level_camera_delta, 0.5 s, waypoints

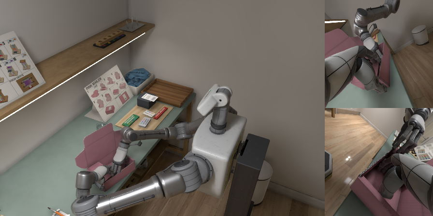R -214 1333 1228, -1 100 -1, -42 -1 -91, 76, tips 11 3 133, 24 96 135, 6 95 135, -11 97 131. L -278 1268 1086, 9 97 23, -35 25 -90, 83, tips 11 -2 134, 27 -97 136, 6 -104 135, -11 -102 131. Base. Camera 2171, 1 58 82, 100 -2 0

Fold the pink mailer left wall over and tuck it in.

R503508500500499499497t500504501i501499501m501501501r500500500 L497504500492498503499t499500500i498496500m501504500r500500499 B500500500
